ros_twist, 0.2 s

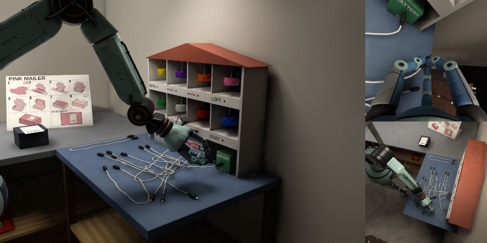R 617 -246 95, 66 -44 -61, -24 -89 39, 4, tips 0 -10 147, 5 3 144, -10 10 146. Base. Camera -17 -975 454, 58 78 -24, 80 -59 1

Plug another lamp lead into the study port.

twist: {linear: {x: 0.066, y: 0.054, z: 0.052}, angular: {x: -0.07, y: -0.04, z: 1.02}}
gripper: {position: 0.000}
thumb: {thumb_x: 0.000, thumb_y: 0.000, thumb_z: 0.000}
index: {index_x: 0.008, index_y: -0.002, index_z: 0.017}
middle: {middle_x: 0.000, middle_y: 0.000, middle_z: 0.000}
cmd_vel: {linear: {x: 0.000, y: 0.000}, angular: {z: 0.00}}
